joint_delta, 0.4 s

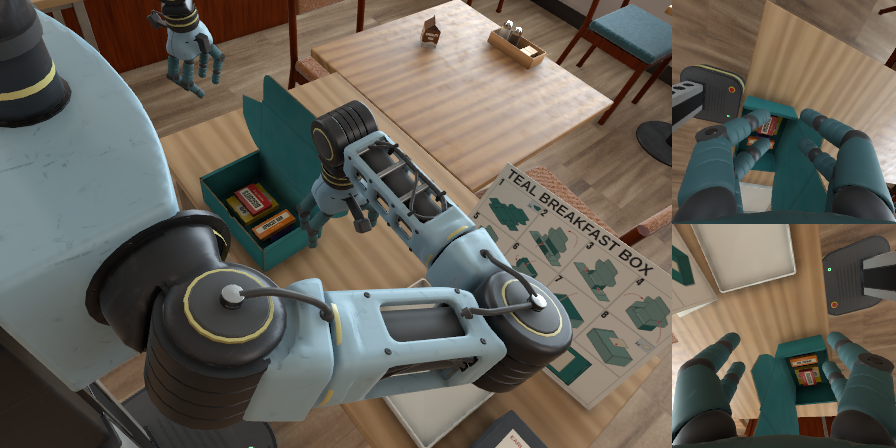R joints 73 34 -87 119 67 -89 -78, 385 -62 274, 12 2 -99, -95 30 -11, 91, tips 18 -54 132, 19 53 131, -19 53 131, -19 -54 132. L joints 34 91 -48 121 81 -71 -131, 390 381 273, 12 -2 -99, 95 31 11, 30, tips 19 24 130, 19 -22 130, -19 -24 130, -19 24 130. Torso joints 856. Base. Camera 22 -367 899, 46 39 -80, 75 -65 11

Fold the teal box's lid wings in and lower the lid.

R508361532181601554161472t500515500i500484500m500483500r500516500 L605240522211478310231505t500501501i500496501m500497501r500502501 B500500500
